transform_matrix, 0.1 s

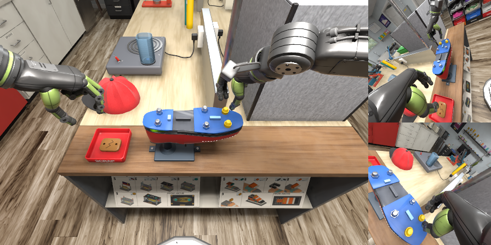R 468 -122 1041, -1 0 -100, 93 38 -1, 29, tips 15 25 124, 24 69 126, 6 69 125, -10 40 66, -22 39 60. L 375 223 1090, 1 -3 -100, -64 77 -3, 44, tips 15 -18 124, 24 -76 126, 6 -77 125, -10 -40 66, -22 -39 59. Base. Head 0 50. Camera 99 1 1387, 64 0 -77, 0 -100 0
right matrix: -0.379 0.925 -0.010 0.468 0.925 0.379 -0.002 -0.122 0.001 -0.010 -1.000 1.041; gripper: 0.029; thumb: 0.015 0.025 0.124; index: 0.024 0.069 0.126; middle: 0.006 0.069 0.125; ring: -0.010 0.040 0.066; little: -0.022 0.039 0.060
left matrix: -0.766 -0.643 0.012 0.375 -0.643 0.765 -0.031 0.223 0.011 -0.031 -0.999 1.090; gripper: 0.044; thumb: 0.015 -0.018 0.124; index: 0.024 -0.076 0.126; middle: 0.006 -0.077 0.125; ring: -0.010 -0.040 0.066; little: -0.022 -0.039 0.059
base: 0.000 0.000 0.000
head: -0.001 0.872

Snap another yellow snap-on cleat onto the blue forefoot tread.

right matrix: -0.380 0.925 -0.011 0.468 0.925 0.380 -0.004 -0.122 0.000 -0.011 -1.000 1.049; little: -0.021 0.039 0.059
left matrix: -0.766 -0.643 0.012 0.375 -0.643 0.765 -0.030 0.223 0.010 -0.031 -0.999 1.089; thumb: 0.015 -0.017 0.124; ring: -0.010 -0.040 0.065; little: -0.021 -0.039 0.060
